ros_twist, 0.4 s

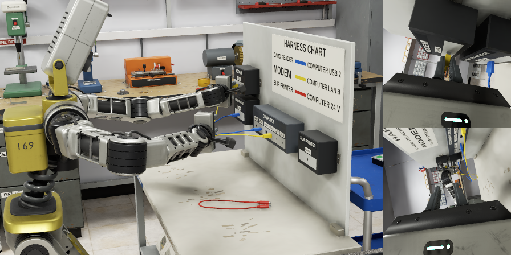R 479 -127 1091, 53 85 0, 0 0 -100, 31. L 690 303 1113, 63 78 0, 0 0 -100, 12. Base. Camera -10 -1727 1514, 25 94 -25, 96 -26 -4

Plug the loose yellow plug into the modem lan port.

right_twist: {linear: {x: 0.000, y: 0.000, z: 0.000}, angular: {x: 0.00, y: 0.00, z: 0.00}}
right_gripper: {position: 0.031}
left_twist: {linear: {x: 0.020, y: 0.001, z: -0.001}, angular: {x: 0.00, y: 0.00, z: -0.01}}
left_gripper: {position: 0.000}
cmd_vel: {linear: {x: 0.000, y: 0.000}, angular: {z: 0.000}}
